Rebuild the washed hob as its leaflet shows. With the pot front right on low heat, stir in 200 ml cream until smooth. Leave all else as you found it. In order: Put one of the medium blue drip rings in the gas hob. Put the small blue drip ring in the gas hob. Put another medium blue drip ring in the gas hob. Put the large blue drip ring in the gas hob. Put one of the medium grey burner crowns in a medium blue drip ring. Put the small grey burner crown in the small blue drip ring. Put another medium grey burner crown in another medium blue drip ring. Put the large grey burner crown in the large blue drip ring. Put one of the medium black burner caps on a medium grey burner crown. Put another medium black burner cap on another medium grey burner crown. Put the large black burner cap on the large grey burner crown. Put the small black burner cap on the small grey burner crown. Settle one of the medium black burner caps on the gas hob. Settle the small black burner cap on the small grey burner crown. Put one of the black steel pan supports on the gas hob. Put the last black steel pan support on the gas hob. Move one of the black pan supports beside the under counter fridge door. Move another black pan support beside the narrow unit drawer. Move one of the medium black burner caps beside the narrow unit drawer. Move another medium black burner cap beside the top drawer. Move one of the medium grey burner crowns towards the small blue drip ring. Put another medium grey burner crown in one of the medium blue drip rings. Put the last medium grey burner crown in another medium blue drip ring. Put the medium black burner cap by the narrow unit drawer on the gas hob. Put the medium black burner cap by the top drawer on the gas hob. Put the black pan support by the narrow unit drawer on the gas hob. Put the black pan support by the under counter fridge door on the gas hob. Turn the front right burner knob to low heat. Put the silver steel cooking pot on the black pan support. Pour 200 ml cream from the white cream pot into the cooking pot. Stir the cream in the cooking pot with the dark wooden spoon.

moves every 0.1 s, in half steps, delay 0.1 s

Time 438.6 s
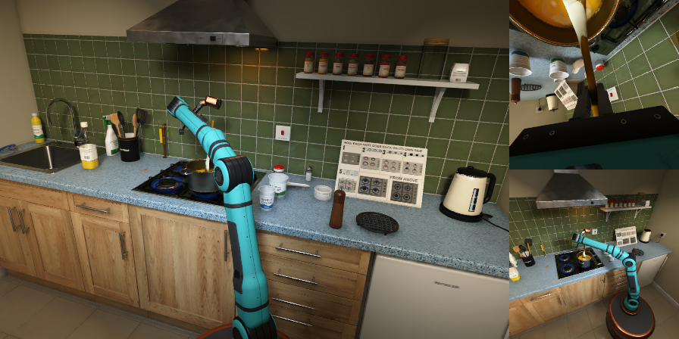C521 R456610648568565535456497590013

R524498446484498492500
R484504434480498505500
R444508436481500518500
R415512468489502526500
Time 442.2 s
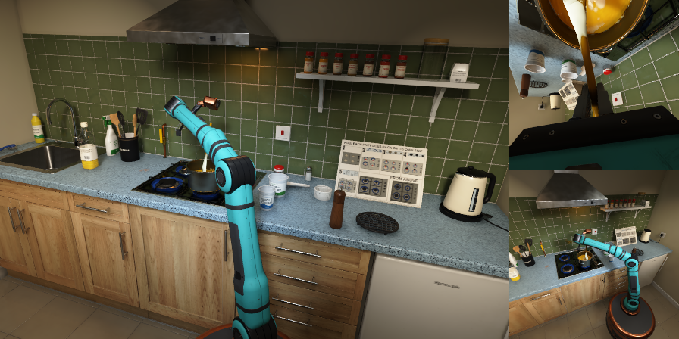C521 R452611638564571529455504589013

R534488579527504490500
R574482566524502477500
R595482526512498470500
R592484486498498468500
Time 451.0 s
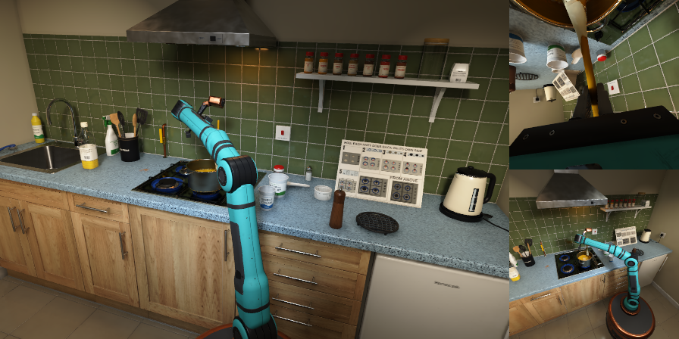C521 R464609645573559535455503589013

R405512468488502530500
R405510501500504531500
R433508514504504524500
R462502511
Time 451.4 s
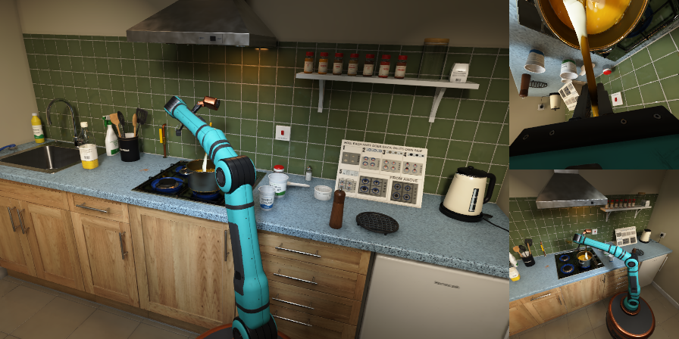C521 R451611638564571529455505589013

hold
hold
hold
hold
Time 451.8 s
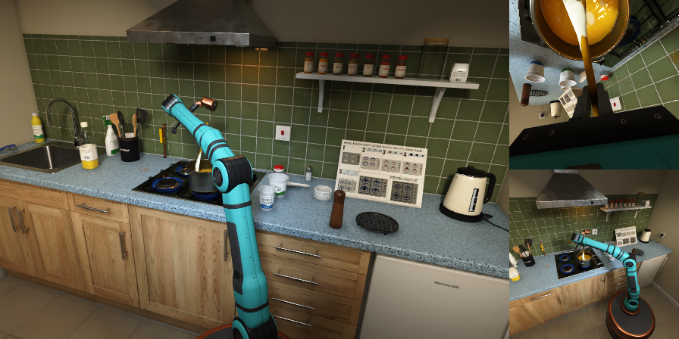C521 R447612640560574530455500590013

R507494531511502499500
R518490560522504495500
R547486576526504486500
R577484565523502475500
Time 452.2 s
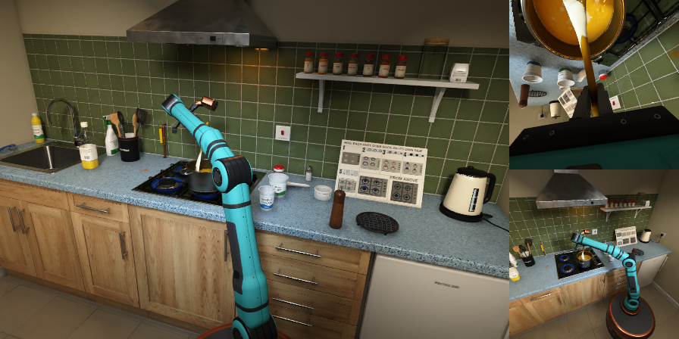C521 R447611643561573532456497590013

R596482526512500468500
R594484487498498468500
R564490444485496478500
R522496419475496492500
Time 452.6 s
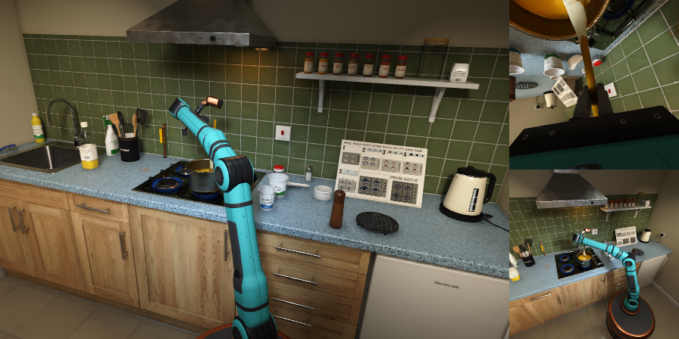C521 R460610651571560537456496590013

R470506414473498510500
R427510428478500523500
R405514466488502530500
R405510507502504532500
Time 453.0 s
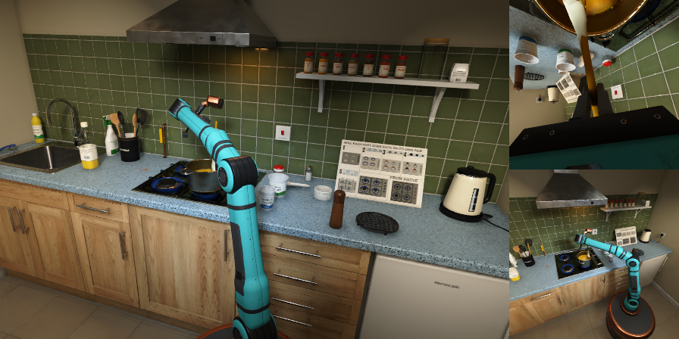C521 R460610639570565531454507589013

R438504548515506522500
R479496575525506508500
R532488578527504490500
R573482564524502477500
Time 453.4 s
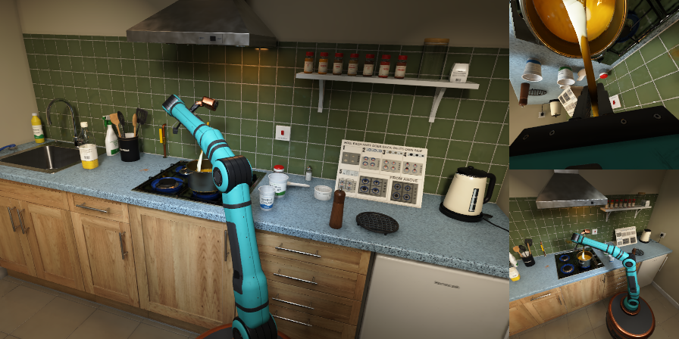C521 R448611644562572532457497590013

R595482526512498470500
R594484487498496468500
R561490445483496477500
R522496419475498492500
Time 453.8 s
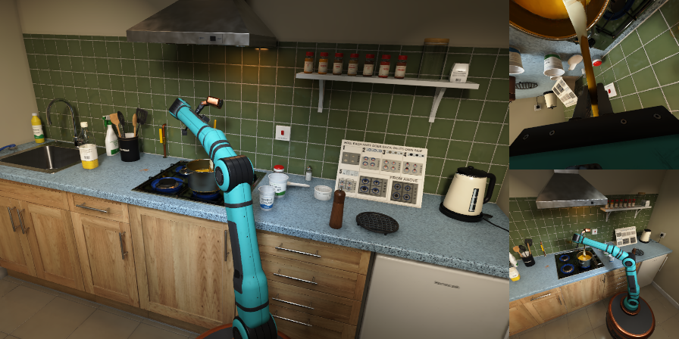C521 R460610651570560537456496590013

R469506418475500510500
R431510431480500524500
R414510472491502529500
R419506509504502526500
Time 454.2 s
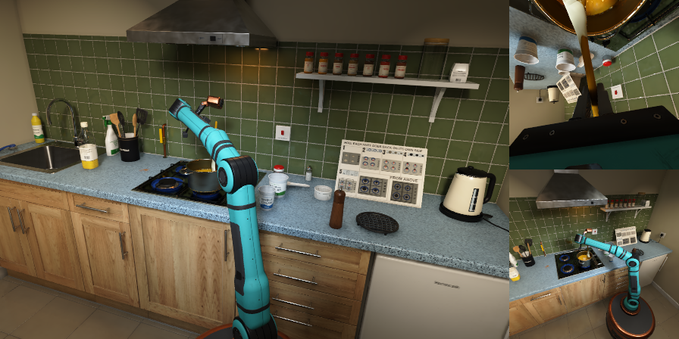C521 R460610639570565531455507589013

R456500543513504516500
R496494557518504502500
R530488551517502492500
R549488535514500485500
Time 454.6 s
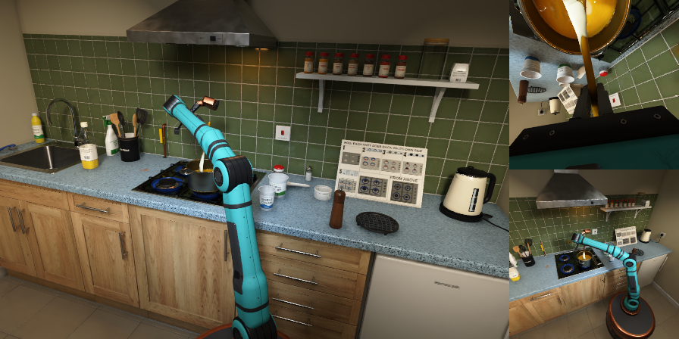C521 R450611643563570532456499590013

R559486513507498481500
R559488494501498480500
R547492469492498483500
R524500446484498492500
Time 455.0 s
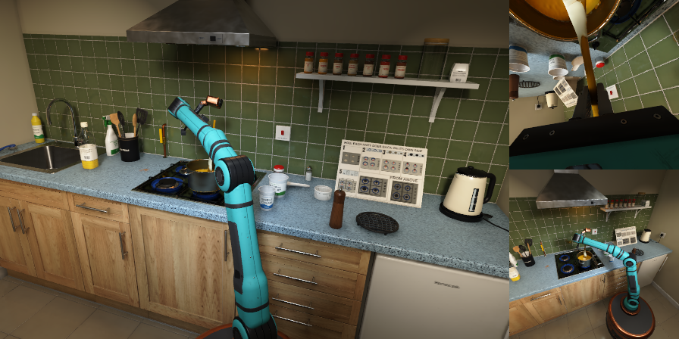C521 R459609648569563536456498590013

R484504434480498505500
R444508436481500518500
R415512468491502527500
R410510504501504529500
